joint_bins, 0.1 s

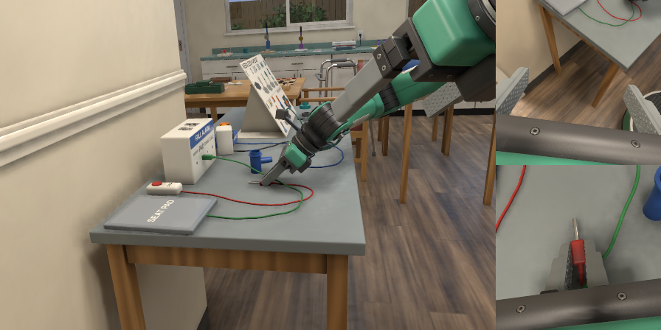R joints 62 20 -79 96 -159 77 72, 687 -10 16, 72 6 -69, 8 -100 0, 15. L joints -19 66 59 115 -70 89 -35, 428 507 301, 57 -53 -63, -74 -66 -11, 110. Torso joints 606. Base. Camera 453 938 384, 27 -91 -32, -96 -26 -6

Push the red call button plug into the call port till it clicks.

131 125 130 120 131 124 124 0 128 128 128 128 128 128 128 255 128 128 128 128
